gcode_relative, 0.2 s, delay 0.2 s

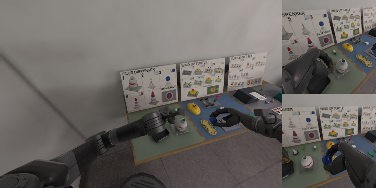R 439 -283 157, 7 56 -83, 99 -12 0, 30, tips 15 25 124, 24 70 125, 6 70 125, -10 43 56, -22 42 51. L 420 -83 127, 13 -57 -81, -98 -22 0, 7, tips 15 -35 124, 24 -56 126, 7 -58 125, -10 -41 58, -22 -41 52. Base. Camera 107 16 581, 72 17 -67, 22 -98 -2

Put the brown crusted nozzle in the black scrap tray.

T1 G91 G1 X-0.3 Y0.0 Z0.1 A0.0 B0.0 C0.0 S14.9
T2 G91 G1 X-10.6 Y18.9 Z-19.3 A-0.1 B0.3 C0.9 S0.0
